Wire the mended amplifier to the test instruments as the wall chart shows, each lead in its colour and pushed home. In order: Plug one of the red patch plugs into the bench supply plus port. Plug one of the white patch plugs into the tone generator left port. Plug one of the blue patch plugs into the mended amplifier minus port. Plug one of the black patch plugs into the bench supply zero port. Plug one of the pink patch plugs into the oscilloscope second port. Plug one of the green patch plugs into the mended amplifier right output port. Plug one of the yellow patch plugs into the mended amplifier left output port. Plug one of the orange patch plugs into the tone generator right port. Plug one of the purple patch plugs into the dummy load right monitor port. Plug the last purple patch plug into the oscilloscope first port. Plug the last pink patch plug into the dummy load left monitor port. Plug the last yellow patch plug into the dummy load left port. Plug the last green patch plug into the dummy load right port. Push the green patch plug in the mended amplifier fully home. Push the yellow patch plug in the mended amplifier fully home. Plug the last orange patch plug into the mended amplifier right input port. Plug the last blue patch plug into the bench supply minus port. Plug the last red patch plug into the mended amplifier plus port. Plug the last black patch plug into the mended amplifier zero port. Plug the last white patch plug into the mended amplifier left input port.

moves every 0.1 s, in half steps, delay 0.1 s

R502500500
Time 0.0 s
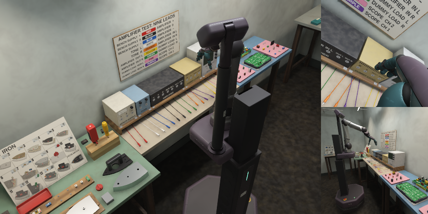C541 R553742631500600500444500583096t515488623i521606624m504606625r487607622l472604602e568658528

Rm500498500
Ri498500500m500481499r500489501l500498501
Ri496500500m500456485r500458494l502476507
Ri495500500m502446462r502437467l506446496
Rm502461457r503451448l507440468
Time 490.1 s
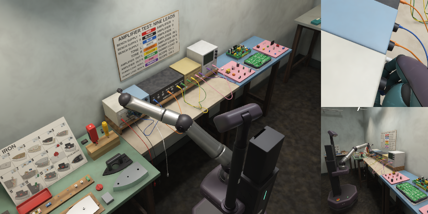C541 R438801584466593513578521559000t516538604i518556609m506545563r490543556l478542551e515765524

hold
hold
hold
R501498504
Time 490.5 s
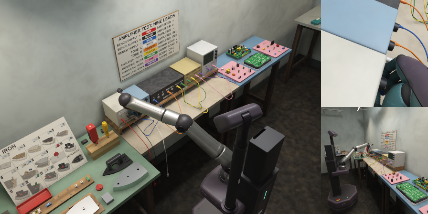C541 R438801585465593513578521560000t516538604i518556609m506545563r490543556l478542551e515765524

R504498503
hold
Rt503513493i504484489
Rt501505498i501494497
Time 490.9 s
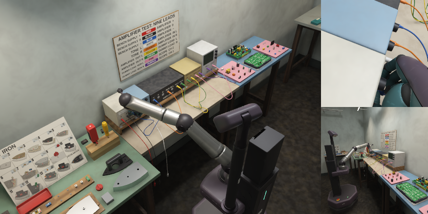C541 R439801585465593513577521560000t516538604i518556609m506545563r490543556l478542551e516764524

Rt500499500i500501500
Rt500497501i500503500
R502498502t501495501i500504499
Rt501493501i499507498m500499505r500498504l501498502
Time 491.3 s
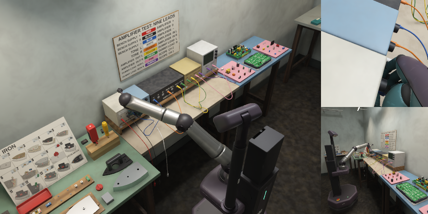C541 R438801585465593513577521560002t515535605i518559609m506545563r490543556l478542551e516764524

Rt501493501i499505499m500499506r500499504l500499503
Rt501498501m500500506r500499504l500498505
R504498498t501500501i500499500m500500506r500500504l500500504
R509490491t501501501i500499500m500500505r500500502l500500502
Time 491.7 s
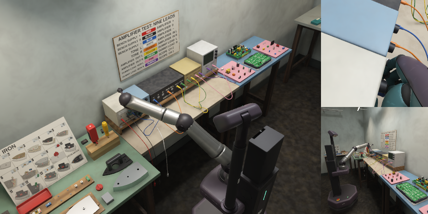C541 R439801585465593513577521560009t517530606i518564608m506544570r490542562l478540556e516764524

R518482484498500500500m500500502r500500502l501500502
R525472475494498503500m500500502r500500502
R530468468491494505500l500500502
R534466465485492508500r500499501l500500502
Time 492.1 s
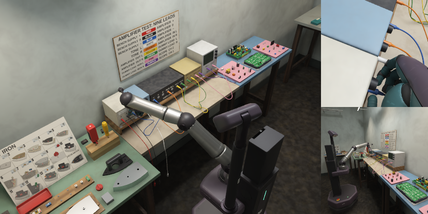C541 R441798582465593511577522560009t518530607i518564608m506544573r490542564l479540558e518761523

R538464463479490511500r500499501
R539464461472488514500
R539464461468488516500r500499501
R539466461464488519500
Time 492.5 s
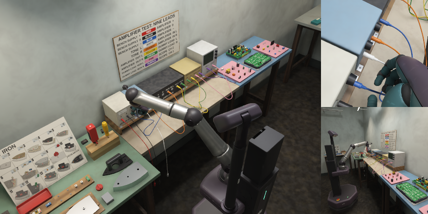C541 R446793576459591499572533561008t518530607i518564608m506544574r490541565l478540560e527753521

R536468463464490521500
R527476474474494516500l501499500
R516484484
hold
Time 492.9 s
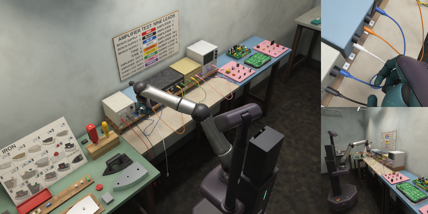C541 R450788571451585482565550557008t518530607i518564608m506544574r490540566l479539560e537747522

hold
hold
hold
B500496500
B501483500
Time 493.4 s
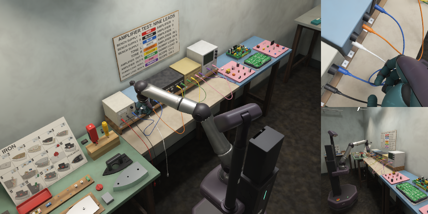C541 R451788570450584480565551556008t518530607i518564608m506544574r490540566l479539560e538746522

B503467500
B504455500
B504452500
B503457500
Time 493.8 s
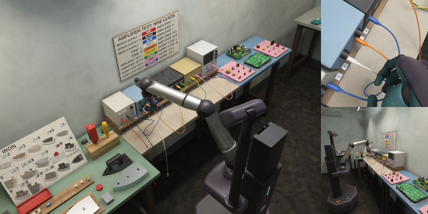C541 R459788579450585480565551556008t518530607i518564608m506544574r490540566l479539560e546746531

B502471500
B501488500
hold
hold
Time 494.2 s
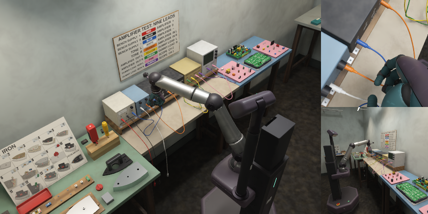C541 R469788588450584480565552556008t518530607i518564608m506544574r490540566l479539560e555746540

hold
hold
hold
hold
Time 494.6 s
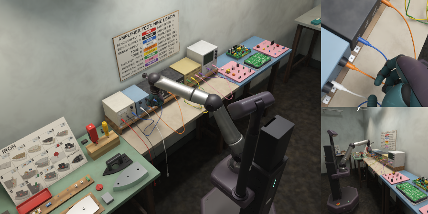C541 R468788587450585480565551556008t518530607i518564608m506544574r490540566l479539560e555746540

R507500495500498498500t500499500i500501500
R531502474501488490500t499493500i499506500
R558508446501476480500i499506500
R579510425502468471500t499496500
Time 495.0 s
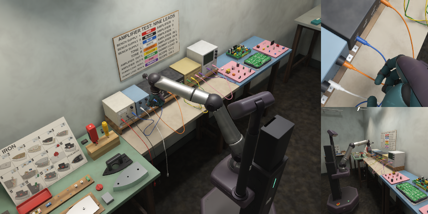C541 R470789586453586479564549558014t517526607i517567608m506544574r490540566l479539560e555745540

R590512416502464467500
R594514413504462465500
R595516411502460466500
R594516413504460465500
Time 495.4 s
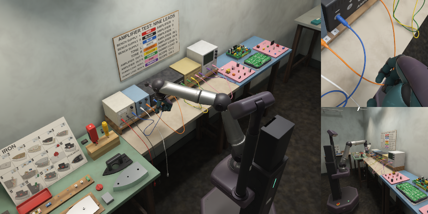C541 R484791573473592473559538571018t517524607i517570608m506544574r490540566l479539560e564739532

R590520416504460465500
R581526425505462463500
R573536438505464463500
R559546454507464463500
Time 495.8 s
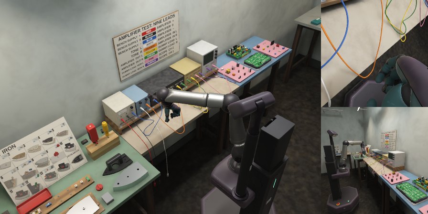C541 R498795560497596472549526583018t517524607i517570608m506544574r490540566l479539560e574735525

R548554469509464462500
R540562479511464464500
R534568485513466464500
R533570488515466464500
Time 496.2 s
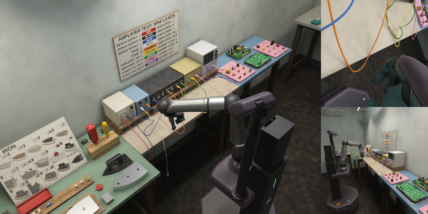C541 R507803555521596479535513593018t517524607i517570608m506544574r490540566l479539560e575734523

R531572488515466464500
R531572488515464464500
R531572488513464464500
R531574488513464464500
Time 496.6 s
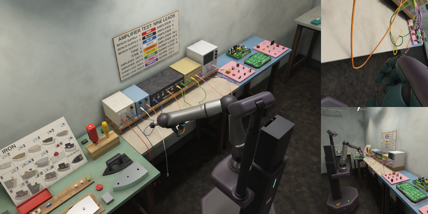C541 R512815554542590493519499598018t517524607i517570608m506544574r490540566l479539560e571735523

R533574488513466464500
R531574488515466464500
R531574488516464466500
R523578487516464466500e442526504
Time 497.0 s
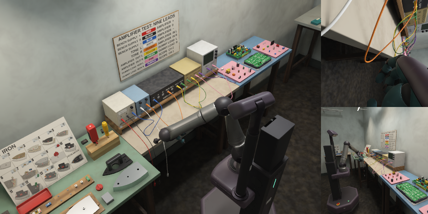C541 R517826553559580509499490599018t517524607i517570608m506544574r490540566l479539560e565737523

R516584484514462468500e432532503
R501592480514462470500e415542501
R489598475515460474500
R476604473515458476500
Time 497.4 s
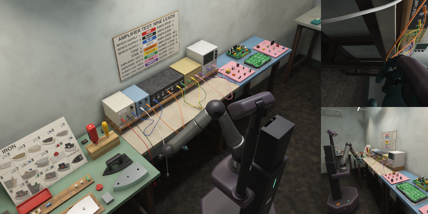C541 R520839551568567528476484596018t517524607i517570608m506544574r490540566l479539560e555742523

R468608472515456478500
R464612472515456478500
R464612472516456480500
R464614472515456478500e402602460
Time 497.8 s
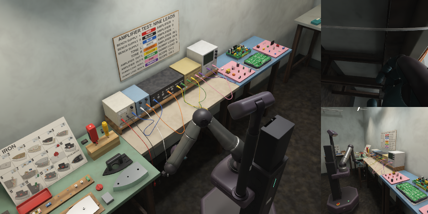C541 R514855548567555549453481586018t517524607i517570608m506544574r490540566l479539560e539753520

R464612472516454480500e409608455
R464612472515454478500e417614450
R464610470516454480500e428614445
R464604470514454480500e440612445
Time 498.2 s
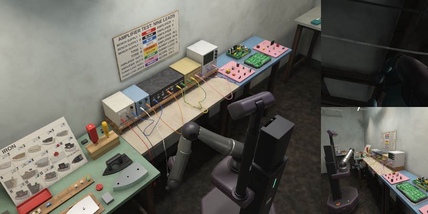C541 R508872544559542569431481570018t517524607i517570608m506544574r490540566l479539560e524769513

R462596471512454482500
R460582469510452485500
R457572467508450487500
R457562465507448489500
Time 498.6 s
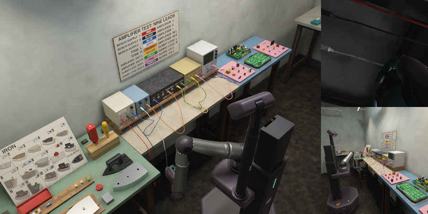C541 R501887540543532584415485550018t517524607i517570608m506544574r490540566l479539560e515785504

R457554463505448489500
R455550464505448489500
R455548464505448489500
R455550466505448491500
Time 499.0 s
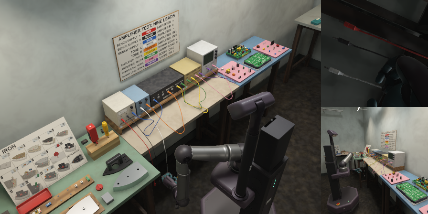C541 R493896535520527594403489524018t517524607i517570608m506544574r490540566l479539560e514794496

R455548466505450491500
R455548466503450492500e498542472
R455548467503448490500
R455548467503448490500
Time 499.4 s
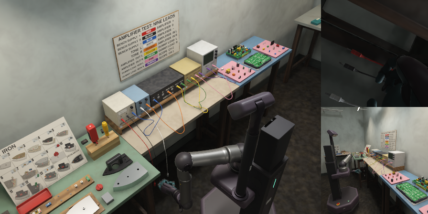C541 R485903529495524597400494497018t517524607i517570608m506544574r490540566l479539560e514801490

R458546469505450489500
R471534478503464492500
R482518488
hold
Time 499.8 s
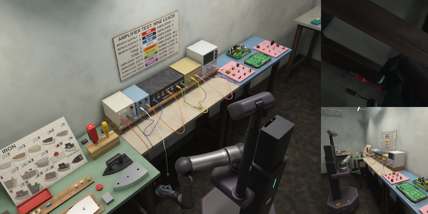C541 R478910525474522594404500473018t517524607i517570608m506544574r490540566l479539560e514807486

R498500498
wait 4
R500498500
R498498500
hold
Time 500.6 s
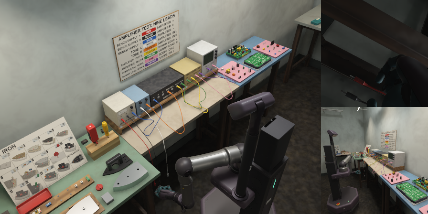C541 R477911524472523593404500471018t517524607i517570608m506544574r490540566l479539560e514808486

hold
hold
R484504514499502504500
R465512527497502504500
R449518539495504507500
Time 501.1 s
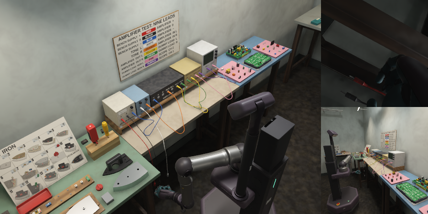C541 R476911525472523593404500471018t517524607i517570608m506544574r490540566l479539560e513808486

R447518541493504507500
R460514531495504505500
hold
hold
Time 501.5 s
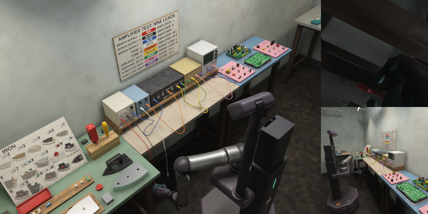C541 R468914531473524593404496473018t517524607i517570608m506544574r490540566l479539560e512811490

hold
R500498500
hold
R500498500t501504500i501496500
R495504507500500502500t501503499i501497499
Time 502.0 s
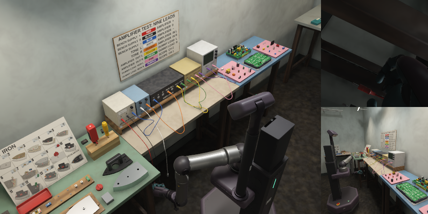C541 R467914531474525593404496474017t517524607i517570608m506544574r490540566l479539560e512811491

R490510513501500504500t501504500i501497500
R486512520t500502499i500498499
R489512524502500504500t500501500i500499500
R491508523t500500499i500497499
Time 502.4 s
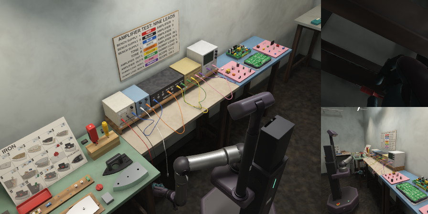C541 R465916534473524593404494474011t517529606i518566607m506544574r490540566l479539560e511814492

R493506523t500499500i500500501
R496502517t500500501
Rt500500501
hold
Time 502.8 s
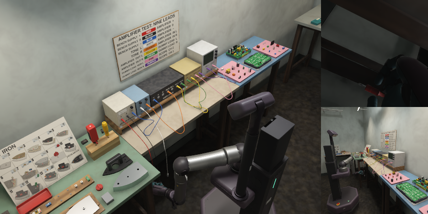C541 R464917537473523593404494474011t517528607i518565608m506544574r490540566l479539560e511815493

hold
Rt500505500i500495500
hold
Ri500494500
Ri501494500
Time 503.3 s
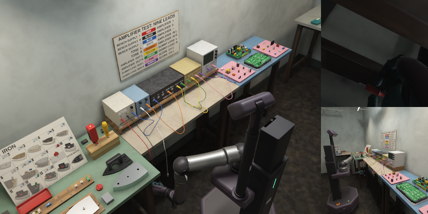C541 R464917537473523593404494474006t517532607i518562608m506544574r490540566l479539560e511815493

Rt500501500i501494500
Rt500502499i501494499
Rt500499499i500499499
Rt501503498i501497498m500500499r500500499l500501499
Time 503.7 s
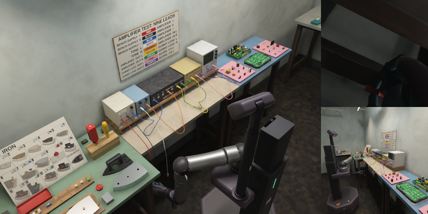C541 R464917537473523593404494474001t517533607i519556609m506544574r490540566l479539560e511815493

Rt501506497i501494496m500500497r500500497l500500497
Rt501508496i501493495
Ri501493496m500500497r500500497l501500497
Rt501508496i502492496m500500497r500500497
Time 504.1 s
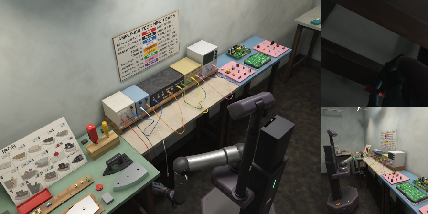C541 R464917537473523593404494474000t518535605i519555607m507544571r490540563l479539557e511815493

Rt501508497m500500497l501501498
Rm500500497r500500497l500500498
Rm500500497l500500498
Rm500500497r500501497l500500498
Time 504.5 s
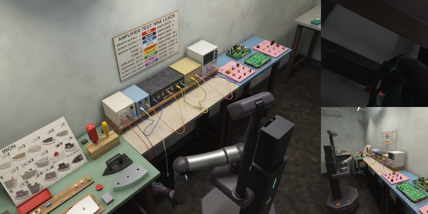C541 R464917537473523593404494474000t518535606i521555608m507544568r490540560l479540555e511815493

hold
R507496495492504501500t501507497m500500497l500501498
R518494486480512503500t501506497m500501498r500501499
R529490476468520504500i499493496m500501498l500501499
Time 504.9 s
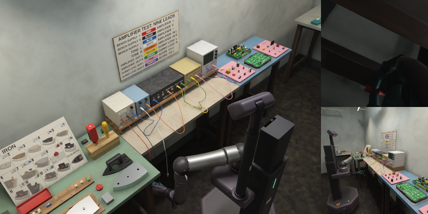C541 R464917537473524593404494474000t517535606i521555608m507544564r490541558l479540552e511815494

R535488471460526505500i499493497r500501499l500501499
R536486469458528505500t501505498r499501499
R537486471456530506500r499501499
R539482471456530506500i501493496r500501499
